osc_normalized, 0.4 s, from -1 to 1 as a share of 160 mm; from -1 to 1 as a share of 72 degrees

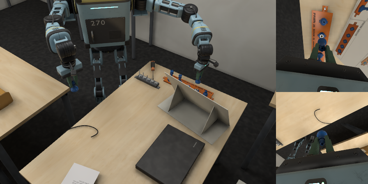R 659 -200 1085, 0 -1 -100, 52 -86 1, 20. L 470 570 879, 0 -1 -100, 62 -79 0, 22. Base. Camera 1614 -22 1898, -72 12 -69, 16 99 0

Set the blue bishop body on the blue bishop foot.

[0.000, 0.000, 0.000, 0.000, 0.000, 0.000, 1.00, -0.003, -0.002, -0.302, 0.000, 0.000, 0.000, 0.97, 0.000, 0.000, 0.000]
